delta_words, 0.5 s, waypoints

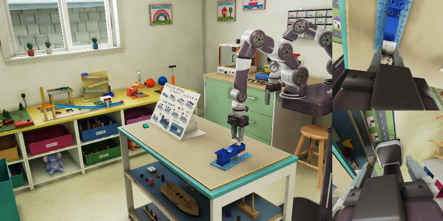R 659 566 1835, 0 100 0, 85 0 53, 94. L 332 613 1392, 0 100 0, -65 -1 76, 31. Base. Camera 731, -2 31 95, 100 5 0

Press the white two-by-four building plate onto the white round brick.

R right 0 L right 1 down 11 tipaway 0 close 10 B500500500
